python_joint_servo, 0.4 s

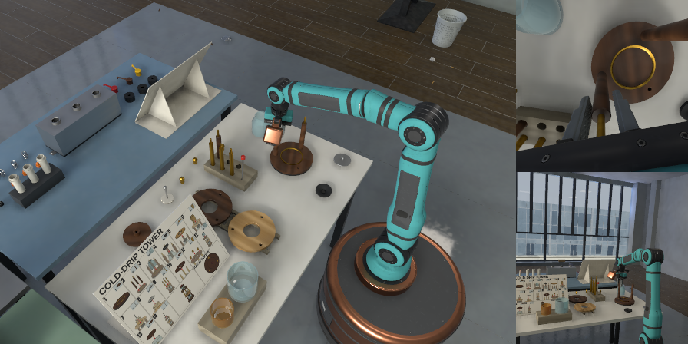R joints 4 4 105 0 71 -120, 679 -46 148, 0 0 -100, -90 -43 0, 31. Base. Camera 39 1045 1340, 37 -55 -75, -82 -58 2
arm.servo_j([0.076, 0.065, 1.839, 0.003, 1.231, -2.097])
arm.gripper.move(0.031)
base.move(0.000, 0.000, 0.000)

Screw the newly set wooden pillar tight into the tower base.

arm.servo_j([0.075, 0.066, 1.838, 0.001, 1.234, -2.603])
arm.gripper.move(0.014)
